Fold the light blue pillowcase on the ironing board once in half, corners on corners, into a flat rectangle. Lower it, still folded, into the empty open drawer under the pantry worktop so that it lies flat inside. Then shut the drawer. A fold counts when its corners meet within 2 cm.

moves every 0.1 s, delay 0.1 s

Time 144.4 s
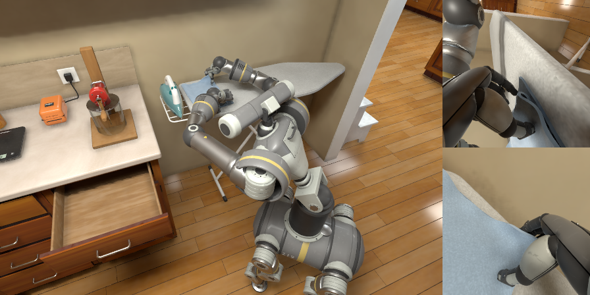C544 R482713613495599509457490590049t513509605i518570606m503569605r489570602l476572592e568694565 L504715561479574564407505463032t513492605i513430605m506463562r491466556l482467550e472681451

R493497512 L500496501
R493495513501500500500 L500489501
R495491511 L500483500
R497487507 L500482499
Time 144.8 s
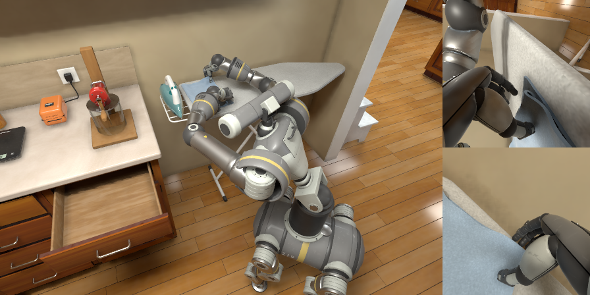C544 R480712618495599510457489590049t513509605i518570606m503569605r489570602l476572592e563694564 L504712561479574564407505463032t513491605i513430605m506463562r491466556l482467550e472680451

R500483501 L500483500
R506480495499502499500 L500483500
R510480491e507490502 L501486500
R511484488499502500500 L500494500
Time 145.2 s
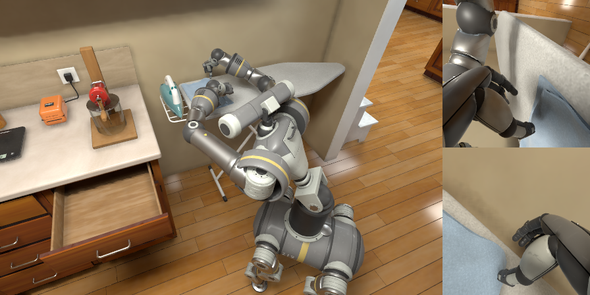C544 R481704618496600509458490590049t513509605i518570606m503569605r489570602l476572592e561691564 L504704561479574564407505463032t513491605i512430605m506463562r491466556l482467550e472676451

R509490490499502500500
R504498495
R501500499
hold
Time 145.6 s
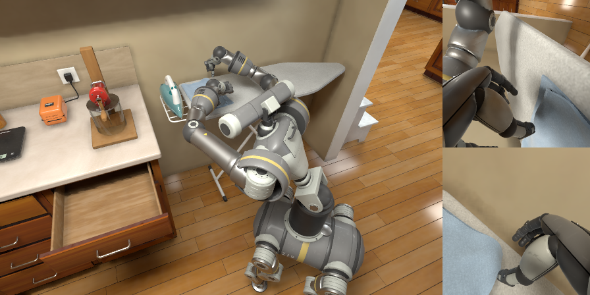C544 R484700614496600508460491591049t513509605i518570606m503569605r489570602l476572592e564689565 L504703561479574564407505463032t513491605i512430605m506463562r491466556l482467550e472675451

hold
L496501499498499490500
L491504497497498480500e494517495
L489513496498498478500e493521493
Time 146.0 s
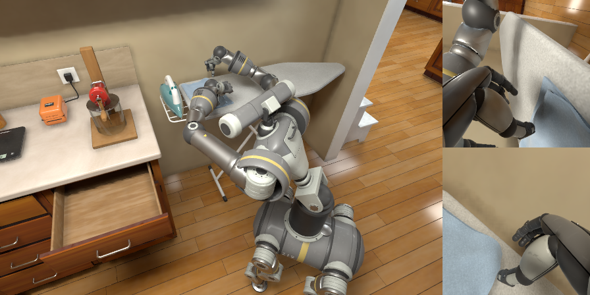C544 R484700614496600508460491591049t513509605i518570606m503569605r489570602l476572592e564689565 L504704560486577562409514462032t513491605i512430605m506463562r491466556l482467550e472677451

L491519497498498480500e496523494
L497521499499499488500e498518497
L498521499e499512498
L494514498
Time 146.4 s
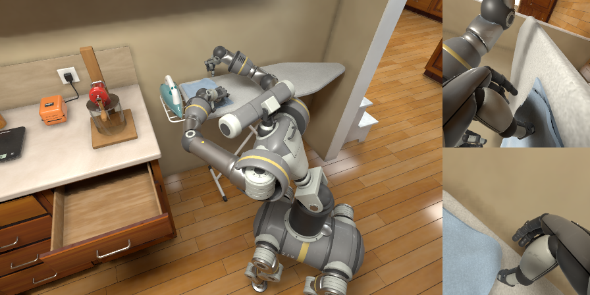C544 R484700614496600508460491591049t513509605i518570606m503569605r489570602l476572592e564689565 L501712559503580560415534460032t513491605i512430605m506463562r491466556l482467550e470686449

L489504496500500500500
L486502495
L485501495t501503500
L485501494t501504500
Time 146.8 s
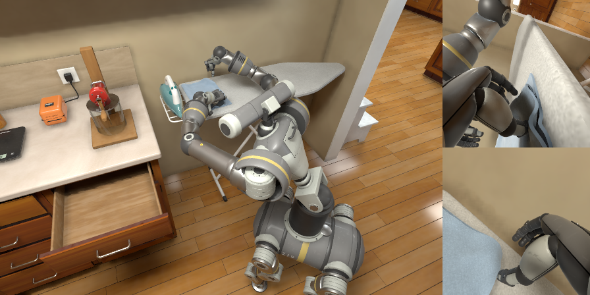C544 R484700614496600508460491591049t513509605i518570606m503569605r489570602l476572592e564689565 L497714558503580560415534460028t512488604i512430605m506463562r491466556l482467550e469688447

L487501495t501506500
L492501497
Lt501507500
Lt502508500
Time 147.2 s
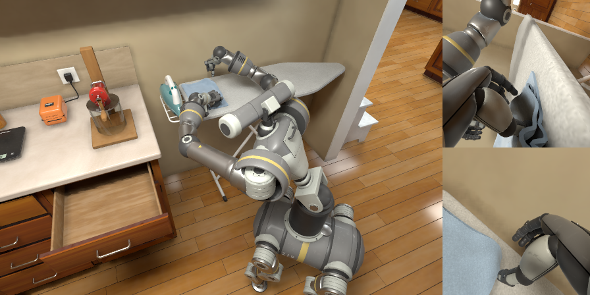C544 R484700614496600508460491591049t513509605i518570606m503569605r489570602l476572592e564689565 L492714556503580560415534460029t512488604i512430605m506463562r491466556l482467550e467689445

hold
Lt502508500
L500501501
L506501503t503508500
L511501505t503508500
L514501506
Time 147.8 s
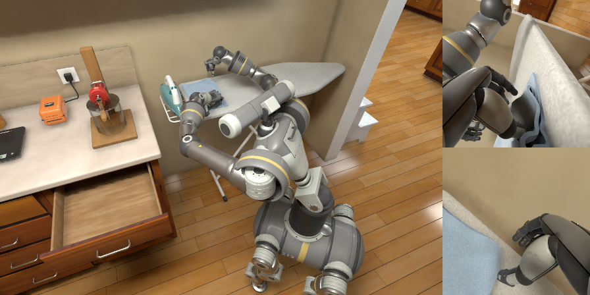C544 R484700614496600508460491591049t513509605i518570606m503569605r489570602l476572592e564689565 L494714556503580560415534459035t511495604i512430605m506463562r491466556l482467550e468689445

L516502507t504501500
L518502507t505497500
L517501507500500500500t505495501e505495507
R500500500 L512498505499500503500t506494501
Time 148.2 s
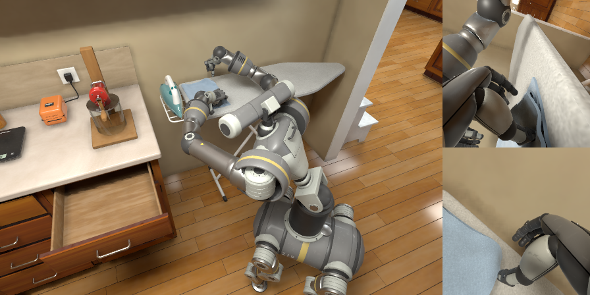C544 R484700614496600508460491591049t513509605i518570606m503569605r489570602l476572592e564689565 L500714559502580560415533459039t511498604i512430605m506463562r491466556l482467550e470688448

L507493502499500508500t506493501
L506494501498501514500t504493500
L506498500497501520500t501495500
L506501501497501523500t497499500
